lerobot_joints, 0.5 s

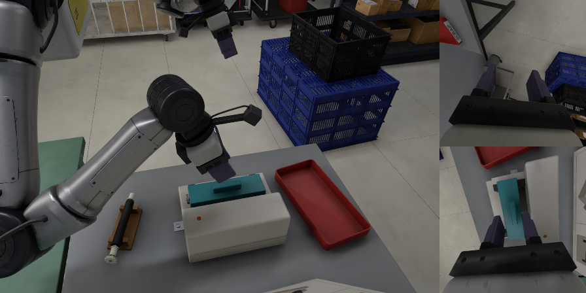R joints -16 38 19 139 -138 98 18, 338 -394 154, 42 0 -91, 0 -100 0, 35. L joints 52 24 -64 121 47 -95 -104, 447 16 192, 31 -27 -91, 10 96 -25, 59. Torso joints 383. Base. Camera 252 -803 583, 15 73 -67, 98 -21 -1
{"right_j1.pos": -16.2, "right_j2.pos": 38.3, "right_j3.pos": 19.1, "right_j4.pos": 139.4, "right_j5.pos": -138.4, "right_j6.pos": 98.1, "right_j7.pos": 17.9, "right_grip.pos": 38, "left_j1.pos": 52.2, "left_j2.pos": 24.0, "left_j3.pos": -63.5, "left_j4.pos": 120.5, "left_j5.pos": 47.3, "left_j6.pos": -94.7, "left_j7.pos": -104.5, "left_grip.pos": 63, "t1.pos": 382.9, "forward.pos": 0.0, "left.pos": 0.0, "turn_left.pos": 0.0}

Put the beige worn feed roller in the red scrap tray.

{"right_j1.pos": -17.2, "right_j2.pos": 36.1, "right_j3.pos": 14.4, "right_j4.pos": 134.1, "right_j5.pos": -143.6, "right_j6.pos": 91.5, "right_j7.pos": 15.4, "right_grip.pos": 34, "left_j1.pos": 52.1, "left_j2.pos": 23.9, "left_j3.pos": -63.6, "left_j4.pos": 120.5, "left_j5.pos": 47.3, "left_j6.pos": -94.7, "left_j7.pos": -104.5, "left_grip.pos": 63, "t1.pos": 382.9, "forward.pos": 0.0, "left.pos": 0.0, "turn_left.pos": 0.0}
